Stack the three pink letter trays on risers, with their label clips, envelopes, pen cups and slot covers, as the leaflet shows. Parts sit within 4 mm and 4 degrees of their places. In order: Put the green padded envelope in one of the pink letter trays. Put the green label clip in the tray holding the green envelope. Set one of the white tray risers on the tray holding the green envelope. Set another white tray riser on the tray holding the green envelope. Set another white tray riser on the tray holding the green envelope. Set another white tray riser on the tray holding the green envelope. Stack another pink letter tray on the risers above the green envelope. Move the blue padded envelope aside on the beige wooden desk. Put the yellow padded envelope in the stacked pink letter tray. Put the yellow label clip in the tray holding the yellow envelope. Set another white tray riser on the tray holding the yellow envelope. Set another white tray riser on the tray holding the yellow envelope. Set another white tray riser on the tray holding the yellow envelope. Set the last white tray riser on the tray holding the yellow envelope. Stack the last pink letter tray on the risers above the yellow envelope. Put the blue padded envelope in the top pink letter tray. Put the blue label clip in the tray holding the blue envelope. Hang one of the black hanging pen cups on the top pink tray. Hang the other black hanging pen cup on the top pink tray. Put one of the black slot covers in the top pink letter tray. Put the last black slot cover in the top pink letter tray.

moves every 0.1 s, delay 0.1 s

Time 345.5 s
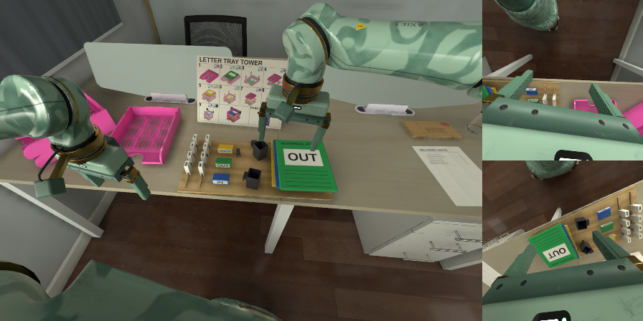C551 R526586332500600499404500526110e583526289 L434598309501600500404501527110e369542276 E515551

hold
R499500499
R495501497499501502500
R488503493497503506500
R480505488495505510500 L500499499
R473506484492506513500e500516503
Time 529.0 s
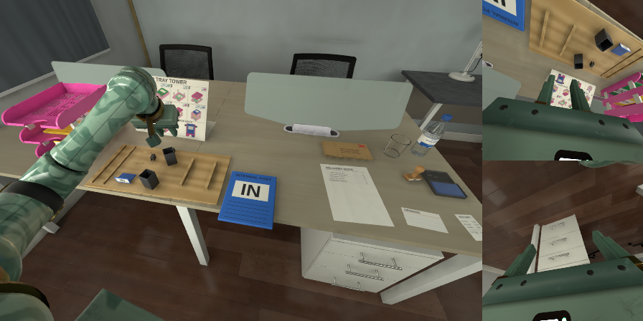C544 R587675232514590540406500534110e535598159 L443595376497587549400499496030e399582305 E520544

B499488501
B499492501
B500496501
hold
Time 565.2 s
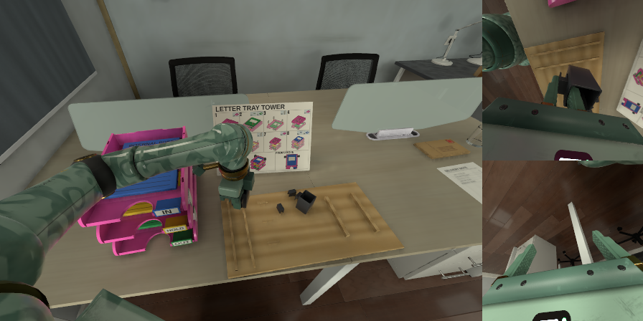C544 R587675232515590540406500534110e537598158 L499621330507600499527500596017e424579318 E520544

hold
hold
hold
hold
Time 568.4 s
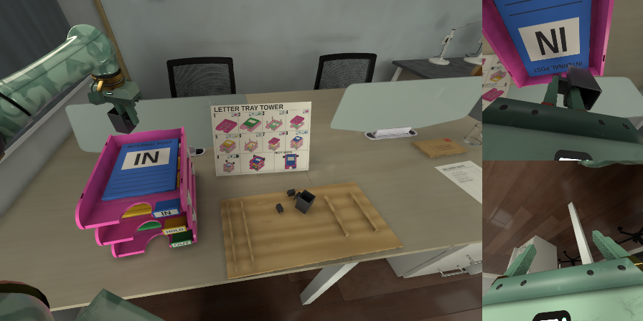C544 R587675232515590540406500534110e537598158 L413588382496599512401494516017e391550309 E520544

L458505493498482498500
L459507491498482497500
L465509491499485497500
L472510492499488498500
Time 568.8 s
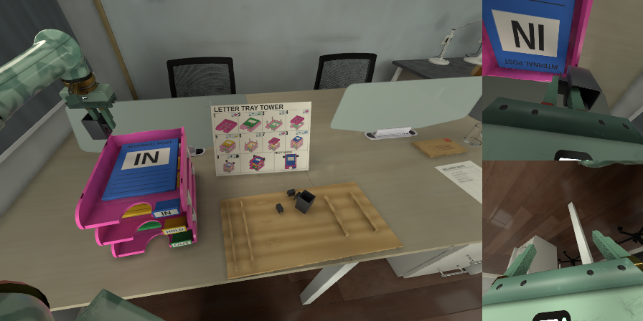C544 R587675232515590540406500534110e537598158 L397591380498600509400498492017e385549304 E520544

L485507496499493499500
L496502499
hold
hold
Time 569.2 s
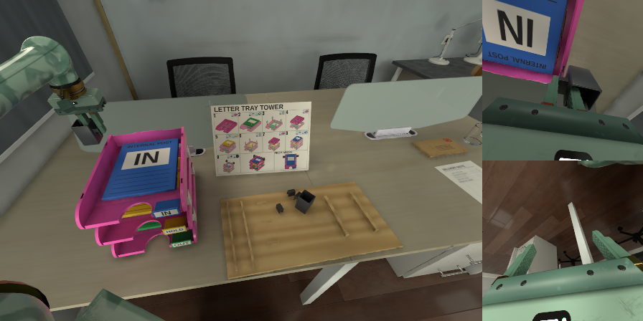C544 R587675232515591540406500534110e537598158 L389594378499600507402500481017e383549301 E520544

hold
L500508499
L500517499
L500520499
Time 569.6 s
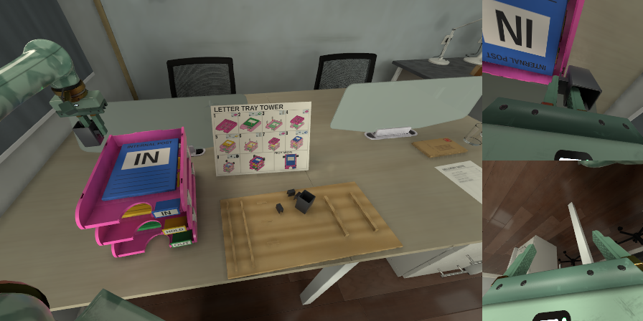C544 R587675232515591540406500534110e537598158 L389597378499600507402500481017e383550301 E520544

L500519500
L500511500
hold
L500499499
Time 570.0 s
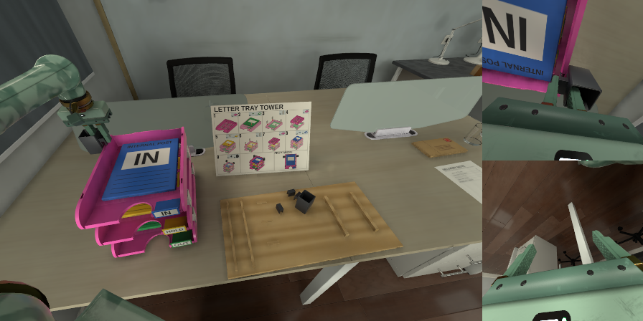C544 R587675232515591540406500534110e537598158 L389603377499600507402500481017e383552301 E520544

hold
hold
L500500500499500500500
hold
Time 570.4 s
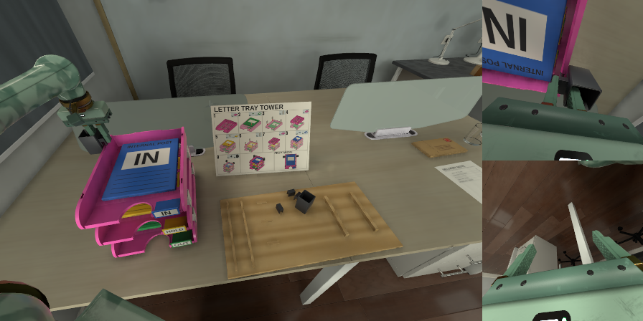C544 R587675232515591540406500534110e537598158 L389603377499600507402500481017e383552300 E520544

hold
hold
L500501500500500499500
L500505500
L499509500
